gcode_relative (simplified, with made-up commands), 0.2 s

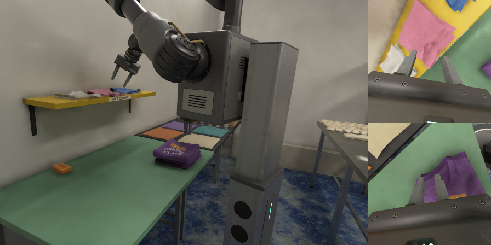R 411 -251 120, 0 0 -100, -99 11 0, 22. L 588 99 407, 49 18 -85, -61 -62 -49, 54. Base. Camera -348 716 467, 62 -75 -23, -76 -64 6

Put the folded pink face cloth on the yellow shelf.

T2 G91 G1 X4.8 Y2.3 Z-2.6 A-4.2 B0.6 C6.0 S53.9
